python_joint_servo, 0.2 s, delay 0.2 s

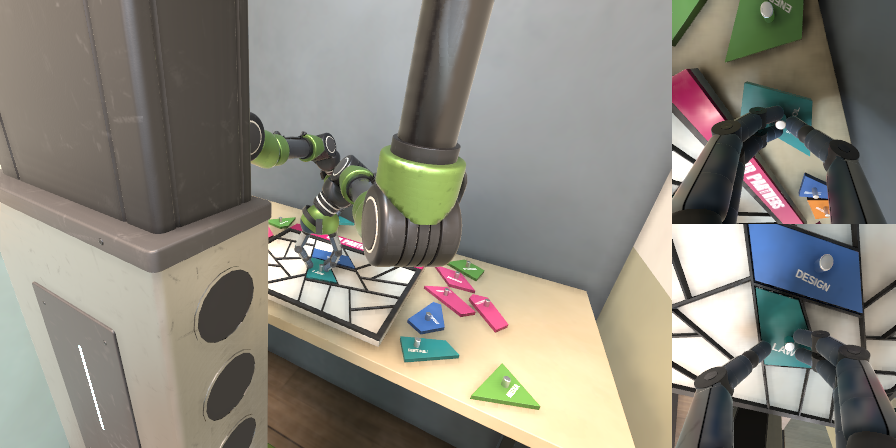R joints -36 -4 94 37 -84 96, 348 44 847, 4 -3 -100, 46 -89 5, 25, tips 0 -23 145, 12 19 146, -12 19 146. L joints -3 20 66 22 -50 145, 642 157 856, 0 0 -100, 87 -49 0, 1, tips 0 10 145, 12 -9 147, -12 -8 147. Torso joints 744. Base. Camera -284 -296 1267, 83 40 -40, 46 -88 8
right.servo_j([-0.624, -0.061, 1.639, 0.645, -1.474, 1.678])
right.gripper.move(0.025)
right.move_thumb(0.000, -0.023, 0.145)
right.move_index(0.012, 0.019, 0.146)
right.move_middle(-0.012, 0.019, 0.146)
left.servo_j([-0.056, 0.341, 1.151, 0.381, -0.880, 2.532])
left.gripper.move(0.001)
left.move_thumb(0.000, 0.010, 0.145)
left.move_index(0.012, -0.009, 0.147)
left.move_middle(-0.012, -0.008, 0.147)
torso.move(0.744)
base.move(0.000, 0.000, 0.000)

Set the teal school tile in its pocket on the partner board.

right.servo_j([-0.550, -0.091, 1.804, 0.644, -1.594, 1.741])
right.gripper.move(0.022)
right.move_thumb(0.000, -0.021, 0.145)
left.servo_j([-0.101, 0.304, 1.274, 0.499, -1.068, 2.301])
left.gripper.move(0.000)
left.move_thumb(0.000, 0.008, 0.145)
left.move_index(0.012, -0.006, 0.146)
left.move_middle(-0.012, -0.007, 0.146)
